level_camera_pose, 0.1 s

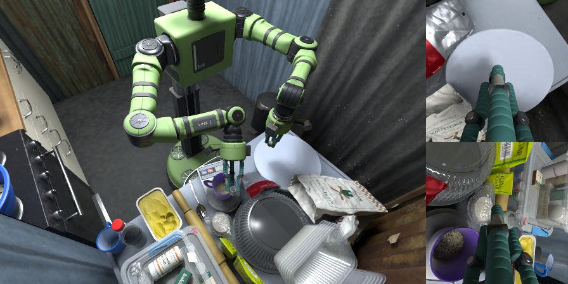R 72 640 278, 1 65 -76, 1 -76 -65, 26. L 229 641 462, 0 100 0, -32 0 95, 20. Camera 1679, 1 81 58, 100 -1 0
R518660320501565424501424435026 L557660365500600500468500595020

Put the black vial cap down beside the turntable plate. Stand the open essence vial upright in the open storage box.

R511660308483565425486424437012 L558666366500600500469500595009
